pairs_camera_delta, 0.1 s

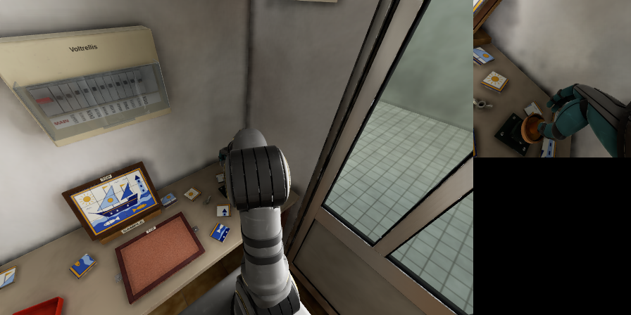R -39 34 776, 0 75 67, -53 -57 64, 31, tips 13 18 104, 20 62 105, 5 63 105. Base. Camera 699, 0 -75 -67

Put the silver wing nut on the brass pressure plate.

position x=-41 y=+18 z=-22 rotation rx=+0.0 ry=-5.6 rz=-5.0 grip=+2 thumb thumb_x=+0 thumb_y=-2 thumb_z=+0 index index_x=+0 index_y=-1 index_z=+0 middle middle_x=+0 middle_y=+0 middle_z=+1 | base forward=+0 left=+0 turn_left=+0.0
